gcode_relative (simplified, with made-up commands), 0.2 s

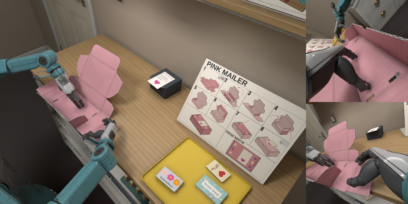R 497 -212 858, -8 88 -47, 100 10 0, 61, tips 15 9 124, 22 85 125, 4 85 125. L 515 26 835, 17 -1 -98, 1 100 -1, 96, tips 16 8 122, 20 -101 125, 4 -107 125. Base. Camera 240 -815 1630, 49 51 -71, 72 -69 0

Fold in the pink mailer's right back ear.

T1 G91 G1 X44.7 Y0.3 Z-7.2 A0.2 B-0.1 C3.3 S61.3
T2 G91 G1 X0.0 Y0.0 Z0.0 A0.0 B0.0 C0.0 S82.1
